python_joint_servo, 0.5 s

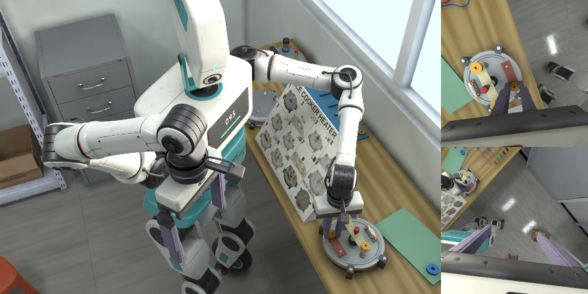R joints 1 142 23 78 -38 115 -169, 326 -390 550, 0 0 -100, 0 -100 0, 128. L joints 90 15 -106 87 -89 75 -160, 466 37 77, 0 0 -100, -78 -63 0, 24. Torso joints 396. Base. Camera 674 -769 1299, -41 56 -72, 84 54 -6
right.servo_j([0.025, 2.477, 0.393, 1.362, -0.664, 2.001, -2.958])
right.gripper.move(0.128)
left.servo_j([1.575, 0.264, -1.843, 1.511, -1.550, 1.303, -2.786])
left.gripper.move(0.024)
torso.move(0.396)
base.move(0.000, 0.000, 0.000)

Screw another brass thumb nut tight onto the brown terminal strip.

left.servo_j([1.575, 0.264, -1.843, 1.511, -1.550, 1.303, -2.770])
left.gripper.move(0.043)
